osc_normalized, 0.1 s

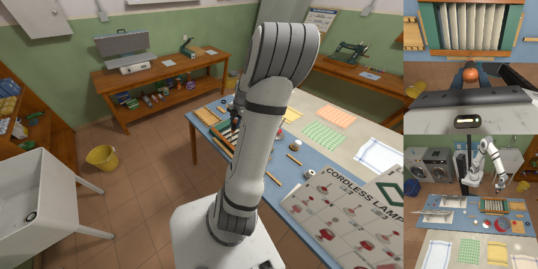R 460 -227 239, 0 0 -100, -92 -39 0, 31. Base. Camera -2 125 772, 63 -21 -75, -32 -95 0

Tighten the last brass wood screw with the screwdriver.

[0.001, 0.000, -0.014, 0.000, 0.002, 0.032, 0.98, 0.000, 0.000, 0.000]
